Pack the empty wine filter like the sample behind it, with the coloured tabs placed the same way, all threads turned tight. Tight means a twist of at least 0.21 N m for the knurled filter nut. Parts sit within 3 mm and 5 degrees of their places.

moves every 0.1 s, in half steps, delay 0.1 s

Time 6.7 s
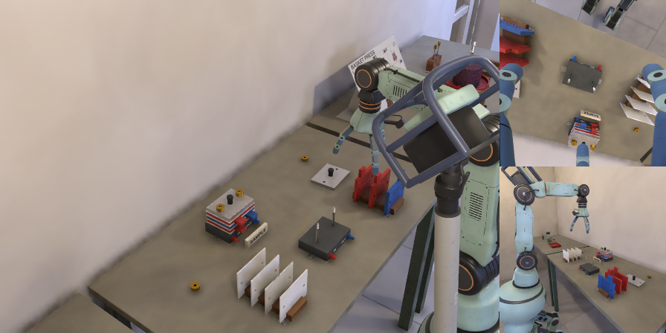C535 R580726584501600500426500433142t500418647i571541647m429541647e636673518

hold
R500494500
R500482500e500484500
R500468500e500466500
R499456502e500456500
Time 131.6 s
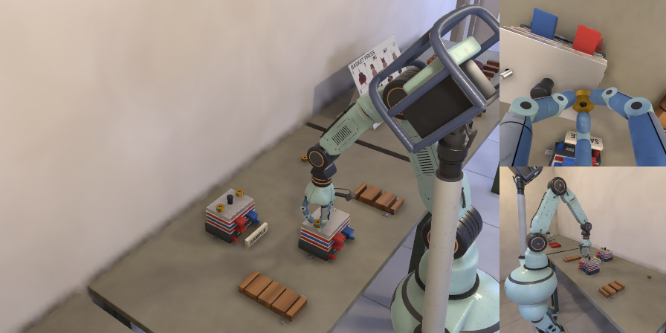C535 R550786582500600500412500452021t500482646i517509647m484511647e594657546

R500502500500618500500
R500502500500618500500
R501500501499618501500
R501500501499618501500
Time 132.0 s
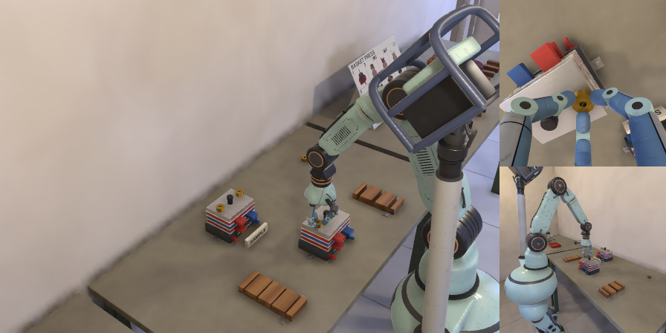C535 R550786582500600500407500538022t500482646i517509646m484510646e594657546

R501500499499620501500i490500497m506494497
R501502499499618501500
R501502499499620499500
R503502500499618499500
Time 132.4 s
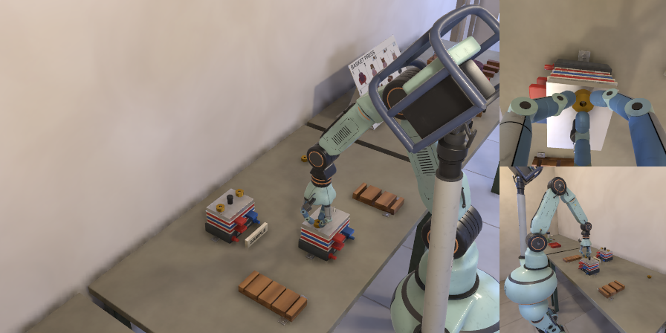C535 R550786582500600500472500596020t500482646i516510646m484509646e594657546

R501502501499620501500
R501502499499618501500i492498496
R501504499499618499500i492498497m506497498
R501504499499618499500
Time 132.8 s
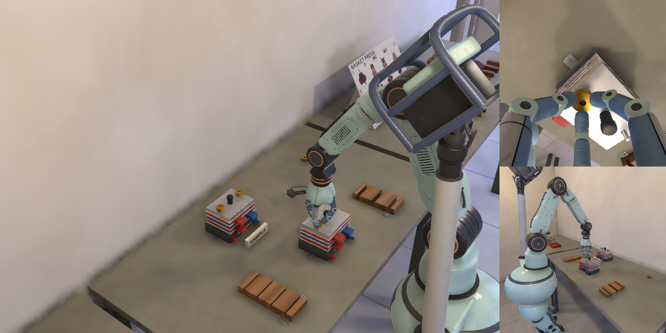C535 R550786582500600500547500588018t500483645i514509645m485507645e594657546

R500504500499620501500t500503499i494496498m506498498
R500504500499618501500t500504499i493495497m507497497
R499506499500618500500t500504498i492495496m508497496
R499506499500618500500t500504499i491495496m509496496
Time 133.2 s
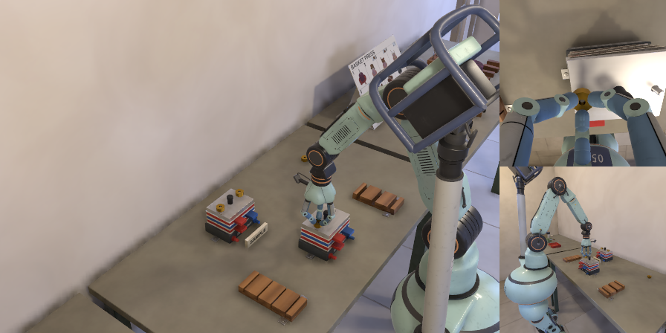C535 R550786582500600500598500518015t500486644i514507645m486507645e594657546

R499506499499612501500t500503499
R499506501499568501500
R499506501499524499500
hold
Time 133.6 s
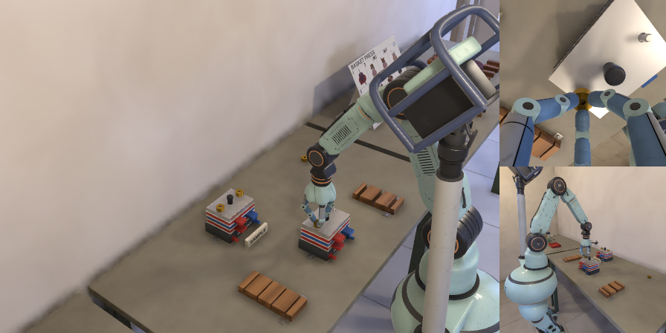C535 R550786582500600500590500456014t500486645i514507645m486508645e594657546

R497506500500500500500
hold
hold
R499504501500496500500m508496496
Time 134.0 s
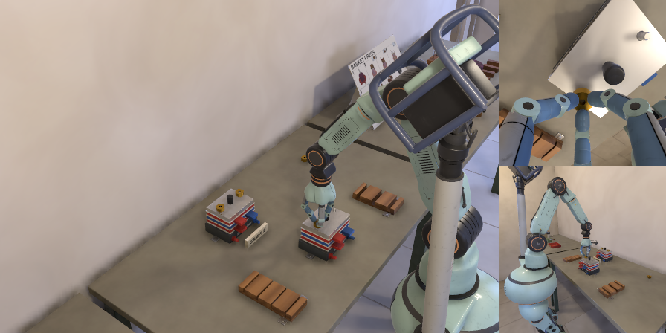C535 R550786582500600500589500455014t500486644i514507646m486508645e594657546

R499504501500486500500t500500499i495497497m505498497
R499502499500444500500t500494501i502501500m498501500
R499502499500402500500t500491502i507504501m494504501
R497502500500384500500t500491503i508504502m493505502
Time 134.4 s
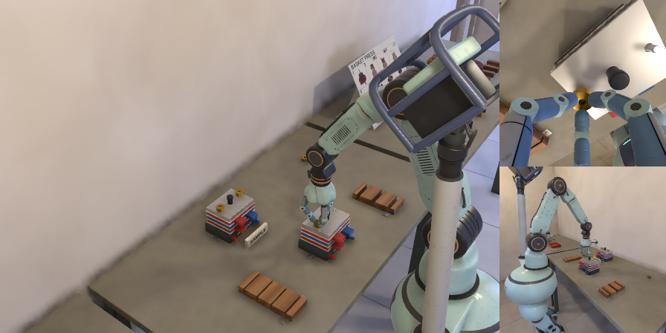C535 R550786582500600500598500482017t500483645i514509645m486507645e594657545

R500502500500382500500i507504501m494504501
R501500499500382500500t500498500i503502500
R501498499500382500500i501500500m499501500
R500500500500382500500
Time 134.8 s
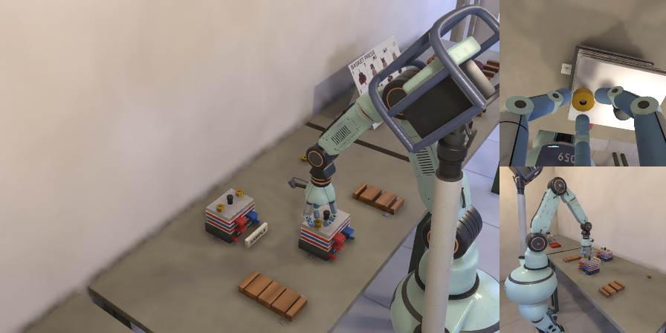C535 R550786582500600500576500565032t500476647i521512646m479512646e594657546

R500500500500382500500
R500500500501380499500
R503500500501382499500
R503500500500382500500
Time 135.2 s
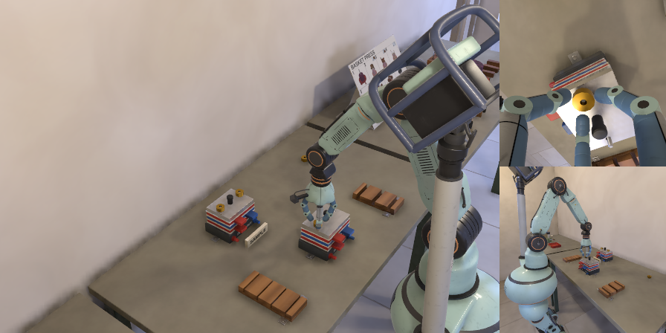C535 R550786582500600500497500600032t500476646i521512647m479512646e594657545

R500500500500382500500
R500500500500382500500
R500500500500382500500
R501500501501382499500
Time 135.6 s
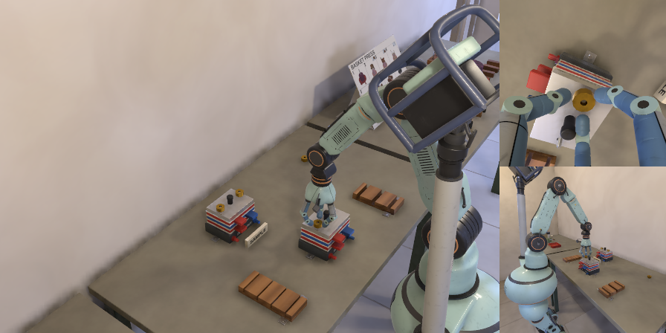C535 R550786582500600500414500551032t500476646i521512647m479512646e595657545

R501500501501382499500
R500500500500380500500
R499502501500380500500
R499502501501382499500
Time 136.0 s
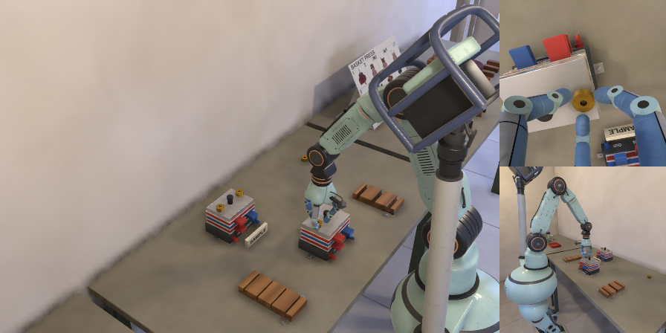C535 R551786582500600500406500465032t500476646i521512647m479512646e594657546

R499500501501382499500
R500500500500382500500
R500500500500382500500
R500500500501382501500
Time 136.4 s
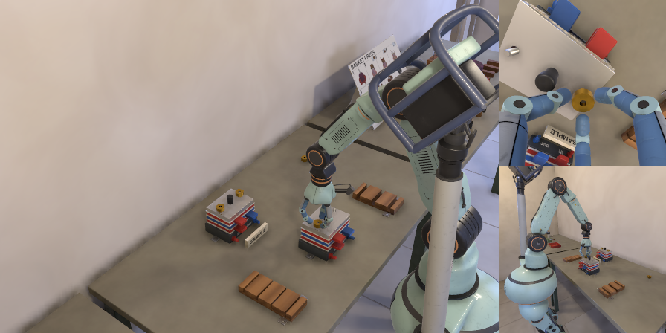C535 R550786582500600499458500409032t500476646i521512647m479512646e594657546

R499502501501380501500
R500504500501382499500
R500504500501390499500
R499502499500432500500
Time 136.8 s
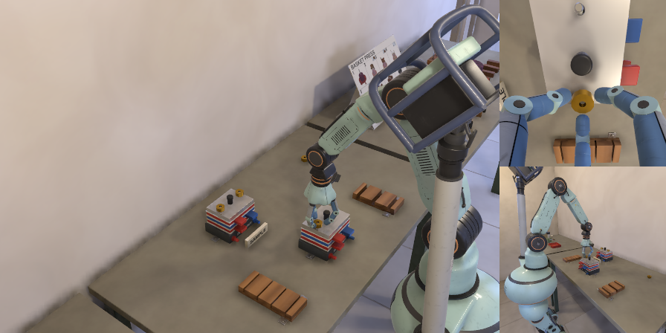C535 R550786582500600500553500415032t500476646i521512647m479512646e594657546

hold
R500500500
hold
Rt500504500i495498500m504498500
R500500500500502500500
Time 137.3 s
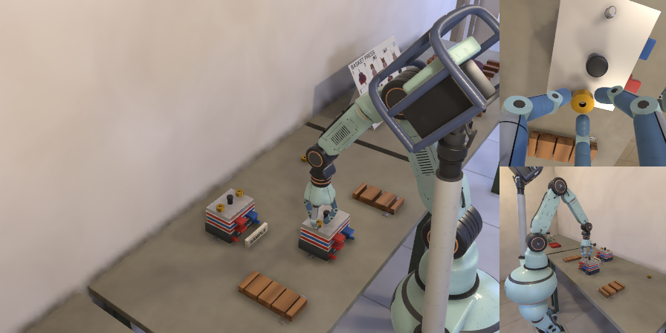C535 R550787582500600500561500421032t500476646i521512647m479512646e594657546

R500500500500512500500t500504500i495498500m504498500
R501500501500554500500t500499500i495497500m504498500
R501500501500596500500t500501499i498498499m502499499
R500500500500614500500t500505498i494497496m505496497
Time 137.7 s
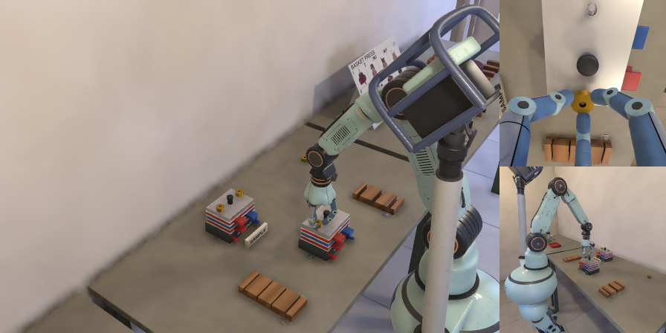C535 R550786582500600500536500407025t500479646i517509647m483512647e594657546

R499500501500616500500t500508497i490496494m509493495
R499500501500618500500t500508497i489495494m510492494
R500500500499620501500t500506498m510492495
R500500500499618501500t500501500i493498498m505495498
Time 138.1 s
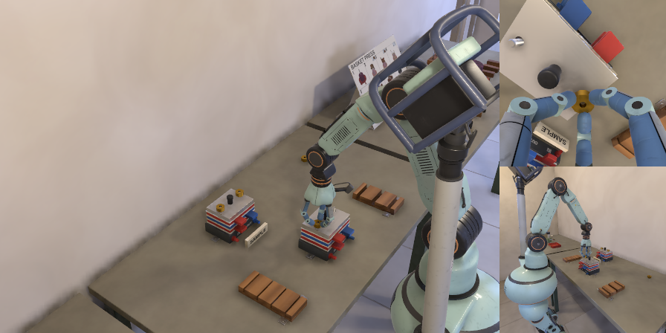C535 R550786582500600500451500413020t500483645i516507645m484511646e594657546

R501502501500618500500t500501500i494500499
R501504501500618500500t500501499i494499498m504496498
R501504501499618501500t500502499i492498497m505495497
R501504501497620500500t500503499i491498497m506494497
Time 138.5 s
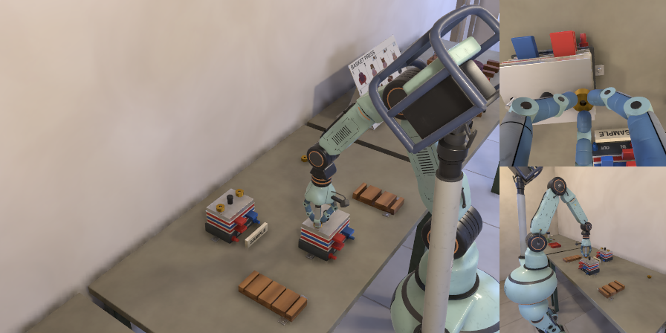C535 R550786582499600500401500483017t500485644i515506645m486510645e594657546

R501504501499620499500t500503499i490497496m507494496
R501504499499620499500t500503499
R501504499500620500500
R503504500500618500500
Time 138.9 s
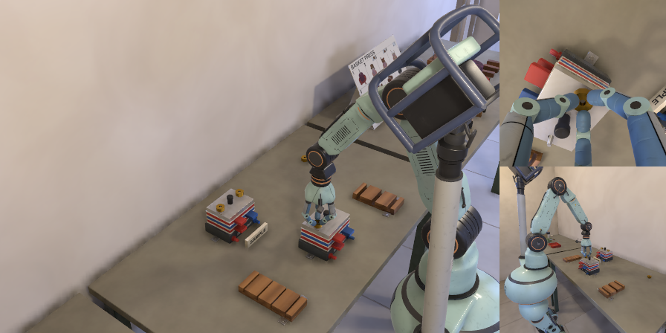C535 R550786582500600500425500567015t500486644i515506645m486509645e594657546

R501504499499620501500
R501504499499620501500
R501504499499618499500
R501504499499618499500
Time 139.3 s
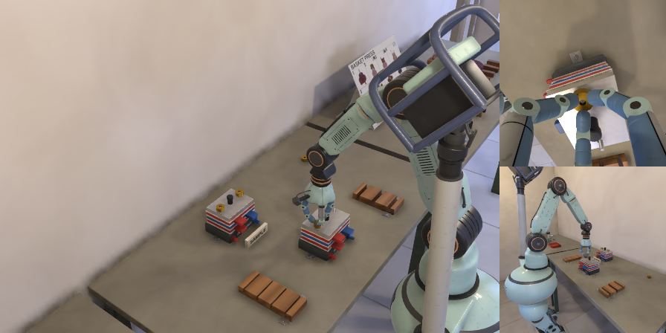C535 R550786582500600500505500600015t500486644i515506645m486509645e594657546

R501504499499618501500
R501504499499620501500
R500504500499620499500
R499504499499620499500
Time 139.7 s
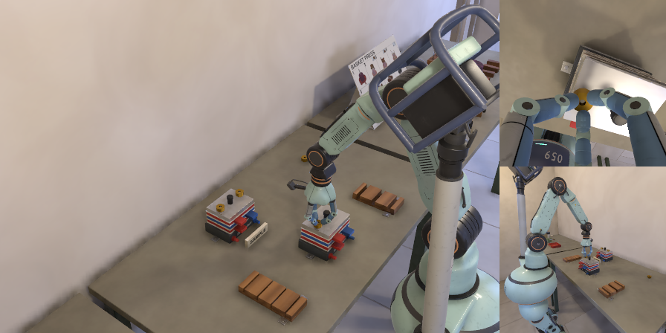C535 R550786582500600500587500549015t500486644i515506645m486509645e594657546

R499504499500620500500
R500504500499618501500
R500504500499610501500
R500504500500570500500
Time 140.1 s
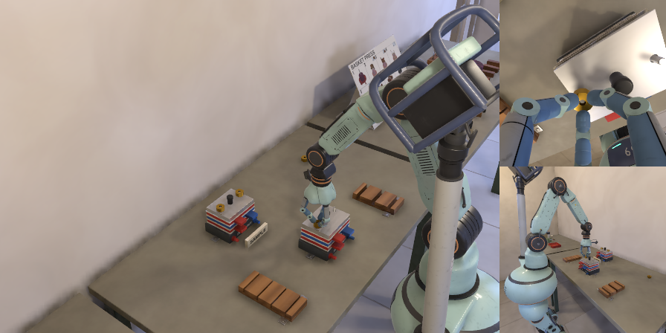C535 R550786582500600500597500475015t500486644i515506645m486509645e594657546

R497504500500524500500
hold
hold
R499502501500496500500t500501500i492498497m506496497
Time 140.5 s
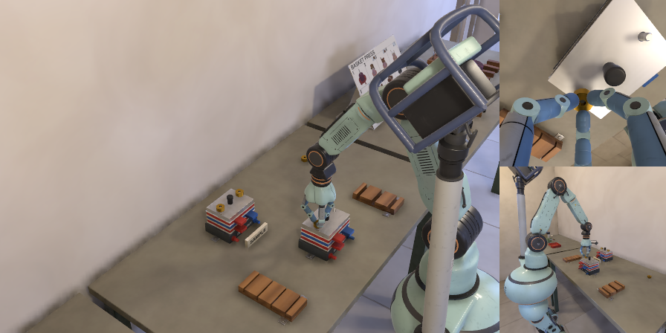C535 R550786582500600500589500455015t500486644i515506645m486509645e594657546

R499502501500486500500t500496501i497501499m501499499
R499500499500446500500t500492502i504505501m496502501
R499498499500404500500t500490502i506505501m494504501
R499500499500384500500t500493502i507504502m493504502
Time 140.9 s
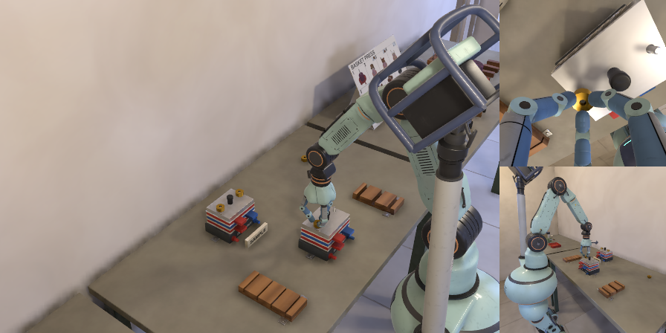C535 R550786582500600500598500482021t500481645i516509645m484509645e594657546

R500500500501382499500i504502501m496502501
R501500499501382499500
R501500499500382500500
R501500499500382500500
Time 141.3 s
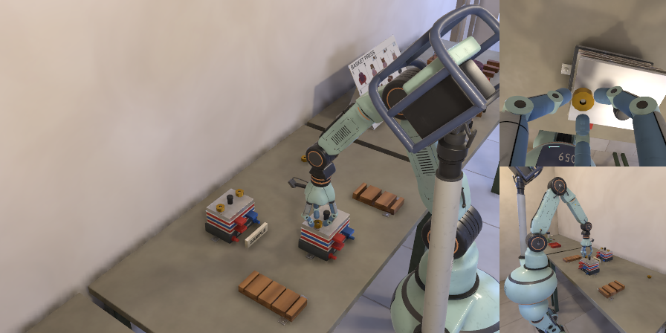C535 R550786582500600500568500573032t500476647i521512647m479512646e594657546

R500500500500382500500
R500500500500382500500
R501500501501382499500
R503500500501382499500
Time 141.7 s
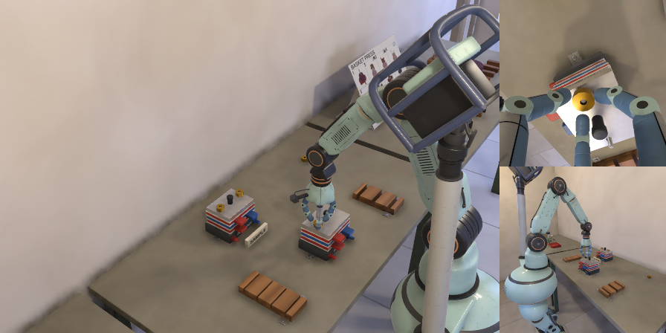C535 R550786582500600500497500600032t500476647i521512647m479512646e594657546

R501500499500382500500
R500500500500380500500
R501500501501382499500
R501502501501382499500
